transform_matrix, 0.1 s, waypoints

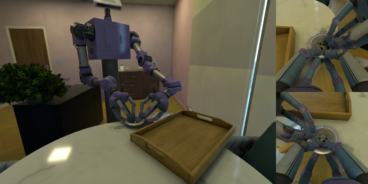R 551 -221 775, 76 2 -65, -44 -72 -53, 16, tips 0 -18 179, 12 -1 180, 1 18 180, -17 0 179. L 608 -171 778, -22 -79 -57, -79 -20 58, 15, tips 0 17 178, 16 0 179, 0 -18 179, -19 0 179. Camera 1083 -641 1081, -72 66 -23, 68 73 -3
right matrix: 0.485 -0.438 0.757 0.551 -0.690 -0.723 0.024 -0.221 0.537 -0.534 -0.653 0.775; gripper: 0.016; thumb: 0.000 -0.018 0.179; index: 0.012 -0.001 0.180; middle: 0.001 0.018 0.180; ring: -0.017 0.000 0.179
left matrix: 0.574 -0.790 -0.218 0.608 -0.576 -0.201 -0.792 -0.171 0.582 0.580 -0.570 0.778; gripper: 0.015; thumb: 0.000 0.017 0.178; index: 0.016 0.000 0.179; middle: 0.000 -0.018 0.179; ring: -0.019 0.000 0.179

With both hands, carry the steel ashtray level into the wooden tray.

right matrix: 0.490 -0.438 0.754 0.550 -0.688 -0.725 0.026 -0.221 0.535 -0.532 -0.656 0.774; gripper: 0.000; thumb: 0.000 -0.003 0.173; index: -0.004 0.000 0.169; middle: 0.000 0.001 0.170; ring: 0.000 0.000 0.170
left matrix: 0.574 -0.790 -0.217 0.609 -0.577 -0.201 -0.792 -0.170 0.582 0.580 -0.571 0.778; gripper: 0.000; thumb: 0.000 0.003 0.171; index: -0.002 0.000 0.167; middle: 0.000 0.004 0.167; ring: 0.003 0.000 0.167
